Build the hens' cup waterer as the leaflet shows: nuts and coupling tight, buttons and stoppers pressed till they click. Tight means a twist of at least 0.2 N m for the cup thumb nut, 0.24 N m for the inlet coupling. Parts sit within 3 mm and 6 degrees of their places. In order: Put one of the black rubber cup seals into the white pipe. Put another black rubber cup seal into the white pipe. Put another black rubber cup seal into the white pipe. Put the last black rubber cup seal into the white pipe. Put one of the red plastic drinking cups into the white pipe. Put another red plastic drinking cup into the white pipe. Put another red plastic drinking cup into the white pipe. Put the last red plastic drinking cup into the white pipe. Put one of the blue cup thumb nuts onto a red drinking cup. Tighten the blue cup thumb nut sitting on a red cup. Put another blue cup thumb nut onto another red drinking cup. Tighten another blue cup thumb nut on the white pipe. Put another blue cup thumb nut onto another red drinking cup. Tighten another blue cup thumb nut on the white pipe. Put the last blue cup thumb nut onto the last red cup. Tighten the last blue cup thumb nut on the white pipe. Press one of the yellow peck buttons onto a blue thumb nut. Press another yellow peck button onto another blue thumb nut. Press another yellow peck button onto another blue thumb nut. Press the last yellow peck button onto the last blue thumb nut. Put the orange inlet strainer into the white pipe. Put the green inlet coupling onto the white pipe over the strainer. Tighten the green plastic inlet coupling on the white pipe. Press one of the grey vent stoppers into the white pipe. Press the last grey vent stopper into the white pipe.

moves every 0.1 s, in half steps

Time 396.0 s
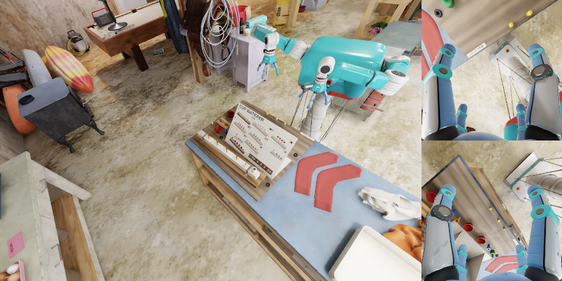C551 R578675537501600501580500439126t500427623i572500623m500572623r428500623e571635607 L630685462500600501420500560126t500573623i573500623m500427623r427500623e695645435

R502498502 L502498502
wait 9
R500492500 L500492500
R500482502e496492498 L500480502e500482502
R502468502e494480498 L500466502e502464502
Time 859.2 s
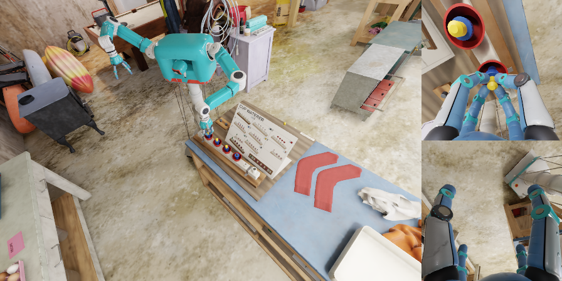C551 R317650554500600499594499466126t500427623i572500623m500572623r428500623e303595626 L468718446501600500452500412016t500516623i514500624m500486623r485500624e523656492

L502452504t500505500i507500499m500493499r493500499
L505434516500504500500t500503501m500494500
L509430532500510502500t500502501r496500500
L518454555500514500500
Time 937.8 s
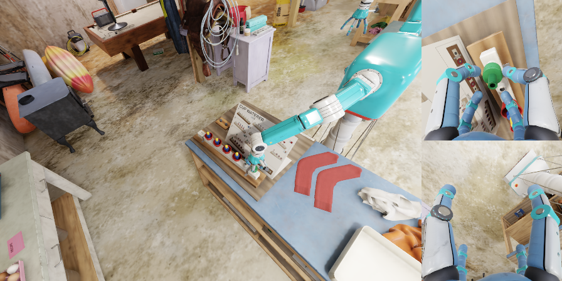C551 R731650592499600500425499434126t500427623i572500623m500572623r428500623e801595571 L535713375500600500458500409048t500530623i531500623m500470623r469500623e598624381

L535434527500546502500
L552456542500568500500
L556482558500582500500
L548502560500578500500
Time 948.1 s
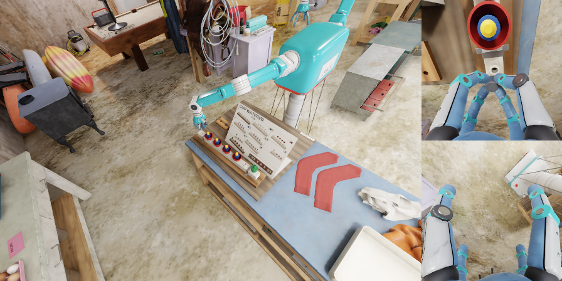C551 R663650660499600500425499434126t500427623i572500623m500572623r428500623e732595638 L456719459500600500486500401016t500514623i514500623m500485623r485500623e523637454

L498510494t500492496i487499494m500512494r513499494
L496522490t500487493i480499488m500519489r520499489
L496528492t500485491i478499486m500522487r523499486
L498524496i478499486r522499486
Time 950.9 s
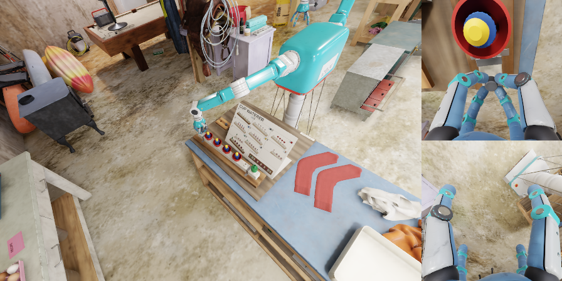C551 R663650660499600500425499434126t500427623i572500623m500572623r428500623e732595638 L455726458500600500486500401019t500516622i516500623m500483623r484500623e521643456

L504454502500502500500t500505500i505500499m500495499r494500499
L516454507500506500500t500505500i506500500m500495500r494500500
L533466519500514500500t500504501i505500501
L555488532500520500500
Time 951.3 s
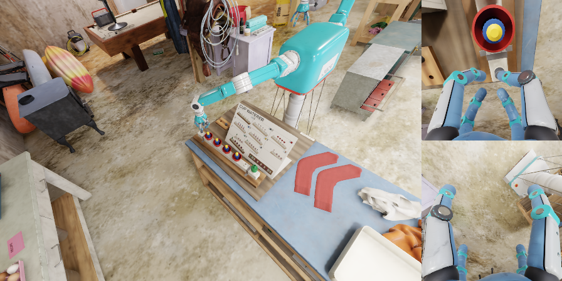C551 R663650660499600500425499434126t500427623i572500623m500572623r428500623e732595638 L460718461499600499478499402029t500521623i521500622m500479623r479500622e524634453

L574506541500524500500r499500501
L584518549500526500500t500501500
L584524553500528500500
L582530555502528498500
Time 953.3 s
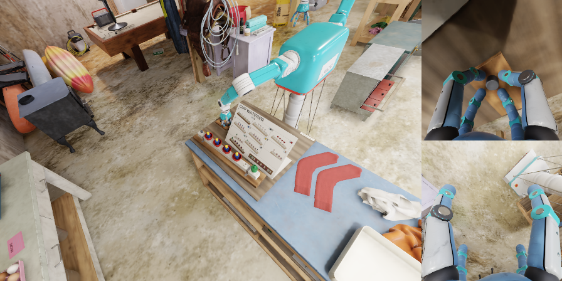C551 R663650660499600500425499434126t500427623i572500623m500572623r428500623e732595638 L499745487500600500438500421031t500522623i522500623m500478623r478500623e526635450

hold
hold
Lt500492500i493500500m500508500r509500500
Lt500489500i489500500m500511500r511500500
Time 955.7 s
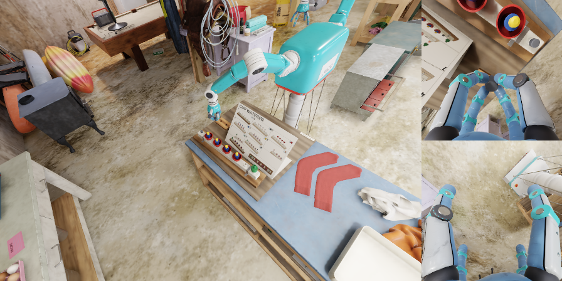C551 R663650660499600500425499434126t500427623i572500623m500572623r428500623e732595638 L481702461500600500414500449016t500515623i515500623m500485623r486500623e539605450

L481486471
L493494486498504500500
hold
Li492501496m500505498r506501497
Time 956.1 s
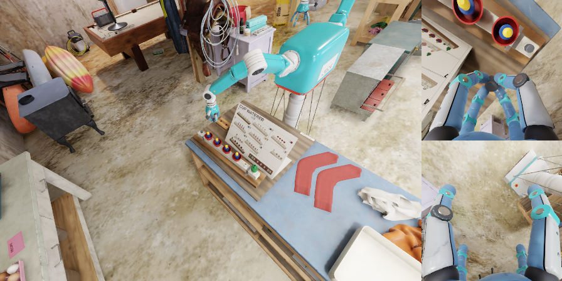C551 R663650660499600500425499434126t500427623i572500623m500572623r428500623e732595638 L480702459500600500412500452016t500515623i515500623m500485623r486500623e538606449

hold
L500496500 B497500500
Li493501497r506501498 B489500500
Li493501497r506501498 B479500499
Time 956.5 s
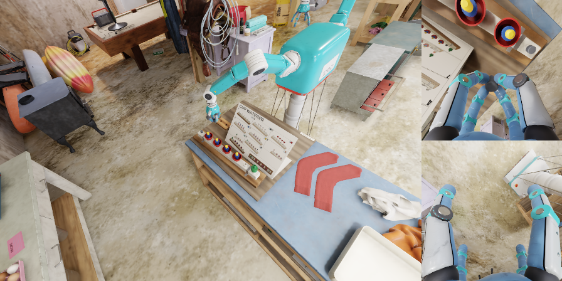C551 R665650658499600500425499434126t500427623i572500623m500572623r428500623e734595636 L482702457500600499412500452016t500514623i515500623m500485623r486500623e540606448

Li493501497r506501498 B468500499
Li493501497r507501497 B458500499
B450500498
L502498498t500495498i493501497r507501497 B443500497
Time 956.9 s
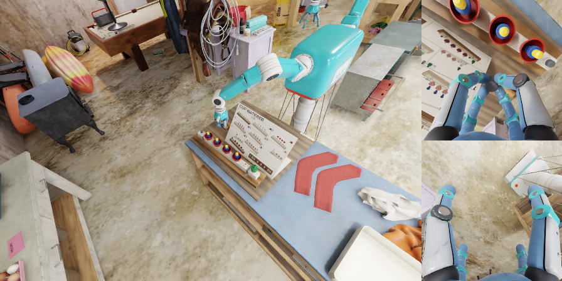C551 R678650643499600500425499434126t500427623i572500623m500572623r428500623e746595623 L495701442500600499412500452016t500514623i515500623m500485623r486500623e552606434

Li493501497r506501497 B439500497
Li493501497r506501497 B436500497
Li493501496r506501497 B435501496
Li493501496r506501497 B437501496
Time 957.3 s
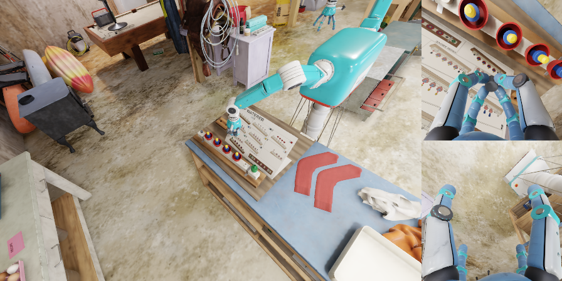C551 R698650621499600500424499435126t500427623i572500623m500572623r428500623e765595601 L513701423500600500412500453016t500514623i515500623m500485623r486500623e569606415

Li493501496r506501497 B441500499
Li493501497r506501497 B447500499
Li493501497r506501497 B455500499
Li493501497r506501497 B465500499
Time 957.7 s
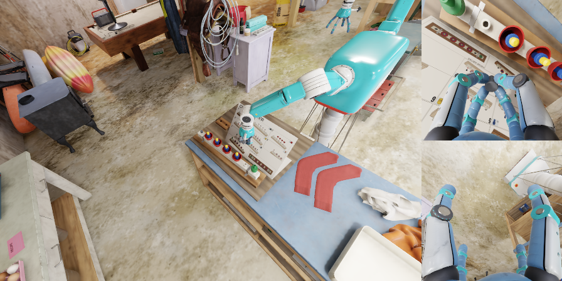C551 R713650605499600500424499435126t500427623i572500623m500572623r428500623e781595584 L527701406500600500412500453016t500514623i515500623m500485623r486500623e584606398

Lt500495497i492501497r506501497 B476500499
Li492501497r506501498 B487500499
Li492501497r506501498
Li493501497r506501498
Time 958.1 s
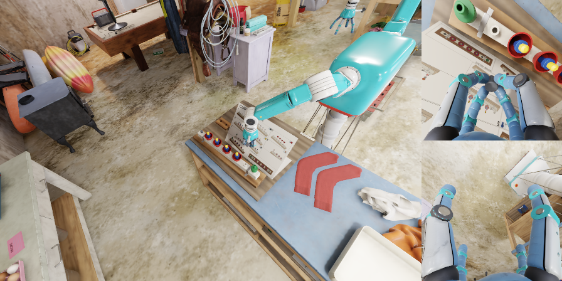C551 R716650602499600500424499435126t500427623i572500623m500572623r428500623e785595579 L530701403500600500412500453016t500514623i515500623m500485623r486500623e589606393

Li493501497r506501497
Li493501497r506501497
Li493501496r506501497
Li493501496r506501497
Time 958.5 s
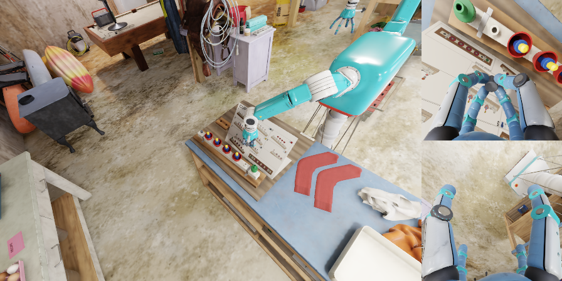C551 R716650601499600500424499435126t500427623i572500623m500572623r428500623e785595579 L530701403500600500412500453016t500514623i515500623m500485623r486500623e589606393

Li493501496r506501497
Li493501497r506501498
Lt500496498i493501497r506501498
Li493501497r506501498
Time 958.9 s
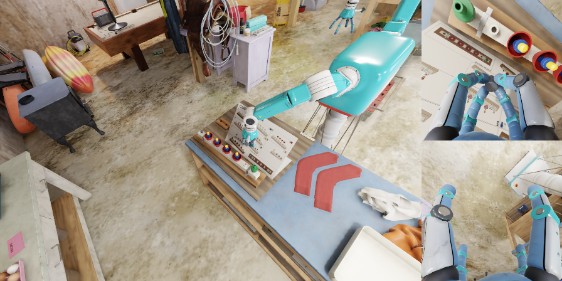C551 R716650602499600500424499435126t500427623i572500623m500572623r428500623e785595579 L530701403500600500412500453016t500514623i515500622m500485623r486500623e588606393

L496494488500488500500t500495498i493501497r506501497
L487490469500470500500i493501497r506501497
L478502451502446500500i493501497r506501497
L474522439502424500500i493501497r506501497
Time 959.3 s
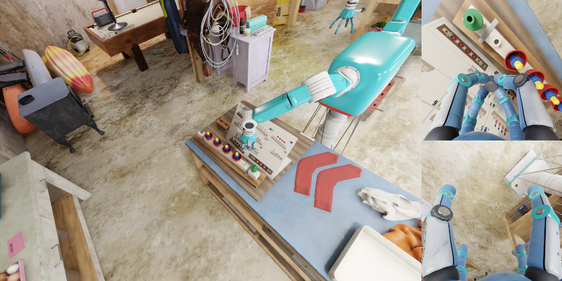C551 R716650602499600500424499435126t500427623i572500623m500572623r428500623e785595579 L526702396500600500430500429016t500514623i515500622m500485623r486500623e588608393

L476546443500410498500i493501497r506501497
L480566457500406498500i493501497r506501498
L487568473500420500500i493501497r506501498
L493552482500440500500i493501497r506501498
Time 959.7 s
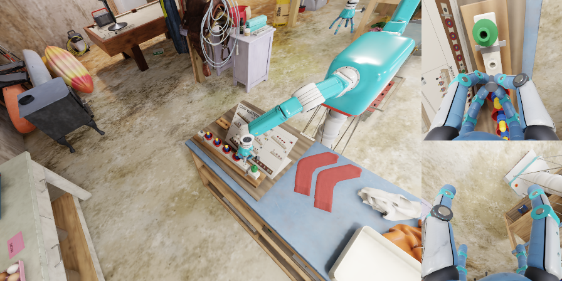C551 R716650602499600500424499435126t500427623i572500623m500572623r428500623e785595579 L523715387500600500486500401016t500514623i515500622m500485623r486500623e582618392

L498530490500464500500i493501497r506501497
Li493501497r506502497
L500500500i493501497r506502497
Li493501497r506502497
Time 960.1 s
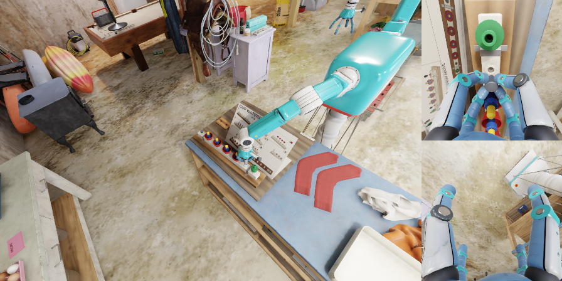C551 R716650602499600500424499435126t500427623i572500623m500572623r428500623e785595579 L522718387500600500497500400016t500514623i515500622m500485623r486500623e580621392

Li493501497r506502497
L502508500t500491496i487502494m500512495r512502494
L504524498t500486492i480502488m500519489r520502488
L504530498t500485491i478502487m500521488r522502487
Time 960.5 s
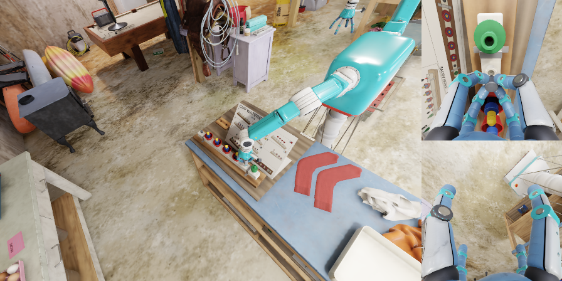C551 R716650602499600500424499435126t500427623i572500623m500572623r428500623e785595579 L523721386500600500496500400015t500514623i514500622m500486623r486500623e580623392

L502526500t500485491i478502487r522502487
L502520500i478502487r521502487
L500516498i478502487r521502487
L500514498i478502487r521502487
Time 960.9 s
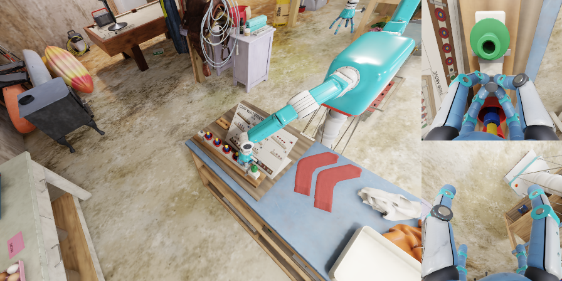C551 R716650602499600500424499435126t500427623i572500623m500572623r428500623e785595579 L523727386500600500496500400014t500513622i514500622m500486622r487500623e579627392

L500512500i478502487r521502487
L500510500i478502487r521502487
L500514500i478502487r521502488
L500518500i478502487r521502488
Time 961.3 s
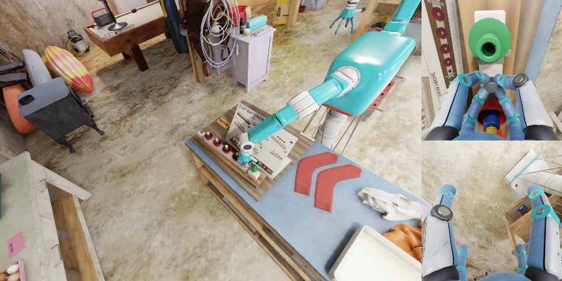C551 R716650602499600500424499435126t500427623i572500623m500572623r428500623e785595579 L523727386500600500497500400014t500513622i514500622m500486622r487500622e578628393

L500522500i478502487r521502488
L500524500i478502487r520502488
Lt500486492m500521487r522500487
L500518500
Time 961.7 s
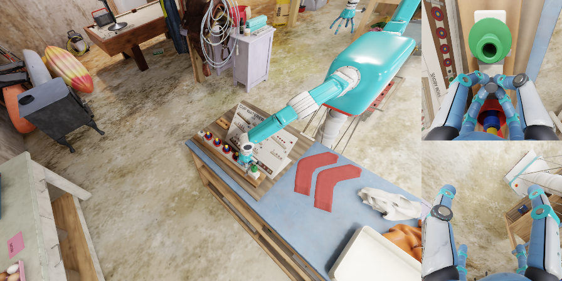C551 R717650602499600500424499435126t500427623i572500623m500572623r428500623e785595579 L523728386499600499497499400014t500513622i514500622m500486622r487500622e578628393

L500510500
L500502500
L500496500
L500494500
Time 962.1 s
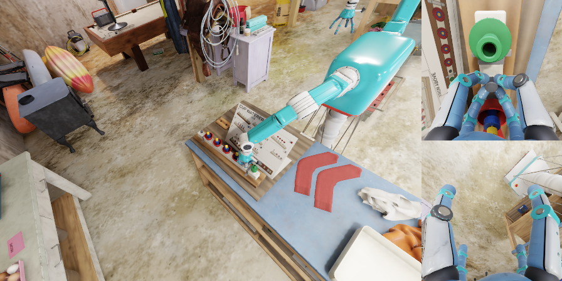C551 R716650602499600500424499435126t500427623i572500623m500572623r428500623e785595579 L523727386500600500496500400014t500513622i514500622m500486622r487500623e578627392

L500494500
hold
hold
Lt500490495i484500492m500515492r516500491
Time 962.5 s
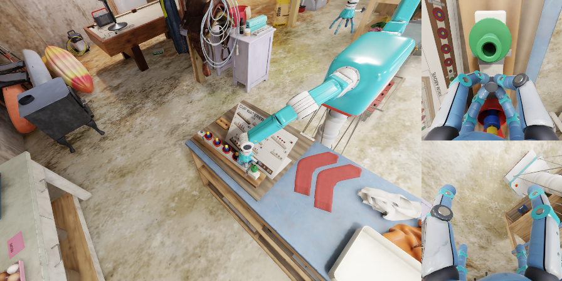C551 R716650602499600500424499435126t500427623i572500623m500572623r428500623e785595579 L523727386500600500496500400014t500513622i514500622m500486622r487500623e578627392

Lt500497499i495500498m500505498r505500498
Lt500501500i501500500m500499500r499500500
L500492500t500502500i502500500m500498500r498500500
L500476500t500503499i503500499m500497499r497500499
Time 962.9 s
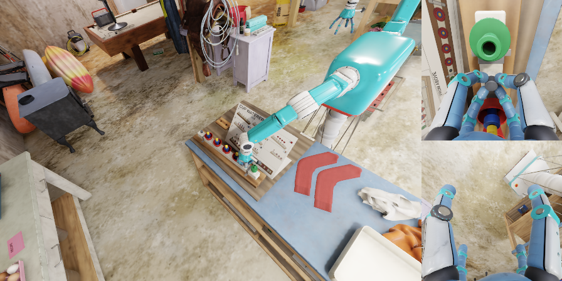C551 R716650602499600500424499435126t500427623i572500623m500572623r428500623e785595579 L523726386500600500496500400019t500516623i517500623m500484623r485500623e578627392

L500456500t500504499i504500499m500496499r495500499
L502434498t500505500i506500500m500495500r493500500
L502420498t500505501i505500501m500495501
L502412500i503500501
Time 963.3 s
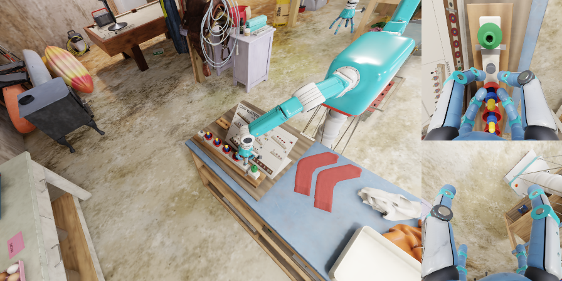C551 R716650602499600500424499435126t500427623i572500623m500572623r428500623e785595579 L523711386500600500496500400028t500521623i521500623m500480623r479500623e582618392

L502410500502500500500
L502412498
L502418500
L502436500
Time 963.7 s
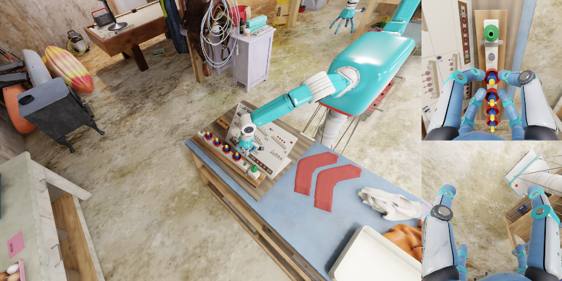C551 R716650602499600500424499435126t500427623i572500623m500572623r428500623e785595579 L523693386500600500497500400030t500522623i522500623m500478623r478500623e587608393

L500456498
L500476498
hold
hold
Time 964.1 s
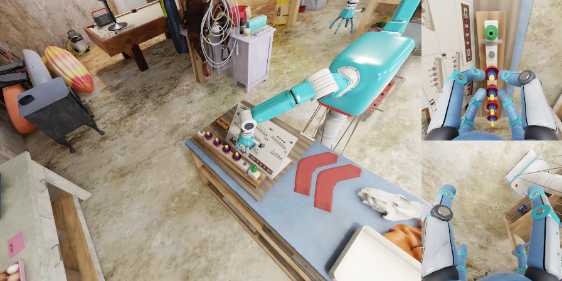C551 R716650602499600500424499435126t500427623i572500623m500572623r428500623e785595579 L523689386500600500497500400030t500522623i522500623m500478623r478500623e589605393

hold
hold
hold
hold
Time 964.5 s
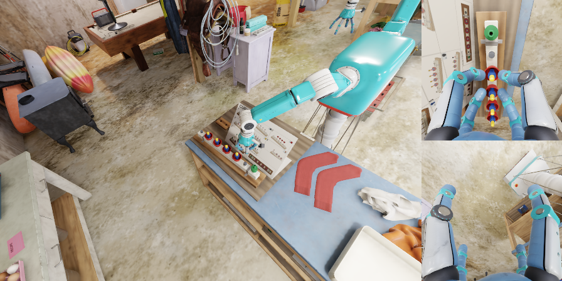C551 R716650602499600500424499435126t500427623i572500623m500572623r428500623e785595579 L523689386500600500497500400030t500522623i522500623m500478623r478500623e589605393

hold
hold
hold
hold
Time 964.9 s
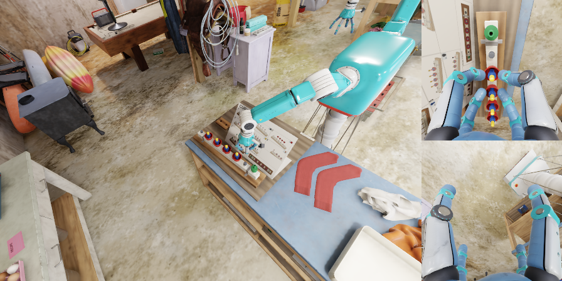C551 R716650602499600500424499435126t500427623i572500623m500572623r428500623e785595579 L523689386500600500497500400030t500522623i522500623m500478623r478500623e589605393

hold
hold
hold
hold
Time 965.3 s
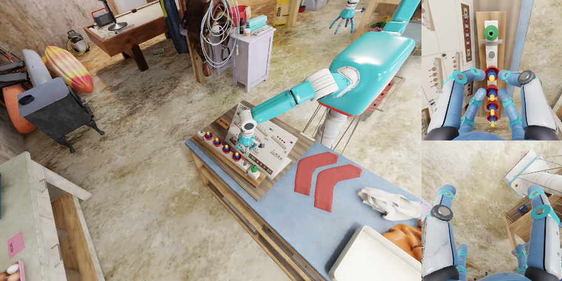C551 R716650602499600500424499435126t500427623i572500623m500572623r428500623e785595579 L523689386500600500497500400030t500522623i522500623m500478623r478500623e589605393

done
